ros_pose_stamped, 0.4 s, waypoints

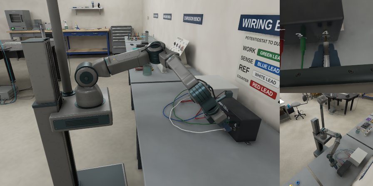R 651 -373 910, 64 -7 -76, -12 -99 0, 10. Base. Camera 140 -969 1375, 19 90 -40, 98 -21 -1
pose: {position: {x: 0.6513, y: -0.3733, z: 0.9100}, orientation: {x: 0.938, y: -0.055, z: 0.343, w: 0.017}}
gripper: {position: 0.0105}
base: {forward: 0.0000, left: 0.0000, turn_left: 0.000}

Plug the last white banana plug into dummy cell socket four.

pose: {position: {x: 0.6678, y: -0.3755, z: 0.9101}, orientation: {x: 0.937, y: -0.055, z: 0.343, w: 0.018}}
gripper: {position: 0.0000}
base: {forward: -0.0001, left: 0.0000, turn_left: 0.000}
